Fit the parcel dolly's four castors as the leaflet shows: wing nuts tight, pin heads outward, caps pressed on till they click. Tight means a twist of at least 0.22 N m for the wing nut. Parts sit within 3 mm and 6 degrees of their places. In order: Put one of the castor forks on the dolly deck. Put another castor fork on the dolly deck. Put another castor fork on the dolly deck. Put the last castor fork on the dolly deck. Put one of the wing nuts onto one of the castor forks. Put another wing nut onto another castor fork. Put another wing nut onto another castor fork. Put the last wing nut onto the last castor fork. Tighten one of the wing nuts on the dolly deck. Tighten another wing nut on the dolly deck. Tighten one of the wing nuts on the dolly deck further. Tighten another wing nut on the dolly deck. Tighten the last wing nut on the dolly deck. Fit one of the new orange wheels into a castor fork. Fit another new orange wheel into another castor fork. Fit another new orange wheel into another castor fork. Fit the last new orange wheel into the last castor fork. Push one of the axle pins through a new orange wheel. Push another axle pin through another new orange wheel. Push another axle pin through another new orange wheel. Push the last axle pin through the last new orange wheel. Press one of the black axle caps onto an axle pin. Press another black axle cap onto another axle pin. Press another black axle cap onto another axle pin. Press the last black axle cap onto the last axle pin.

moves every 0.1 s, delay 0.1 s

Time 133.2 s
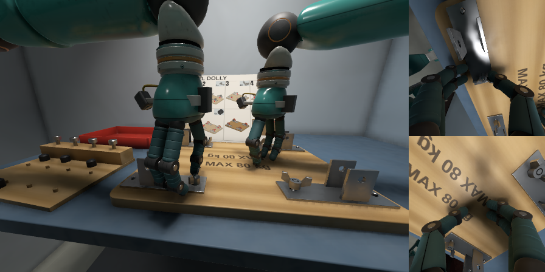C515 R533529323499600501577500564033t500475645i512525647m488525646e597465286 L490527299500600500543500590037t500530646i512476646m488476646e417468307

Lt500499500
hold
Rm500504502 Lt500498500
Rt500495501 Lt500498500
Lt500497499
hold
Rm500504502 Lt500497499
hold
Lt500498500
hold
Rt500497502
Rm500505502
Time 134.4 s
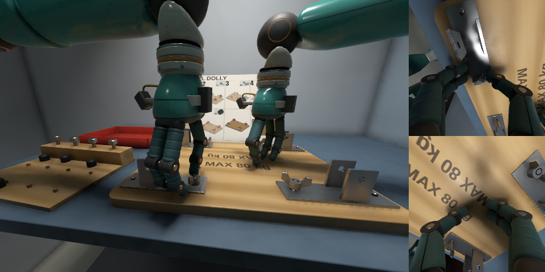C515 R533529323500600501577500564033t500474645i512524647m488524646e597465286 L490527299500600500543500590032t500525645i512476646m488476646e417468307

hold
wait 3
L503500502500488500500t500495500i500504500m500504500e502497501
L505499503500476500500
L505499504500476500500t500495500i500504500m500504500
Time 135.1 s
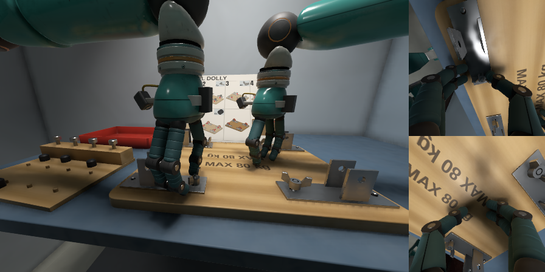C515 R533529323499600501577500564033t500475646i512525647m488525647e598465286 L491527299500600500536500593031t500524645i512476646m488476646e417467307

L503500504500481500500t500497500i500504500m500504500
Rt500497501 L502500503500487500500t500499500i500499500m500499500
L502501502500492500500t500493498i500505499m500505499
L501501501t500499500i500502500m500502500
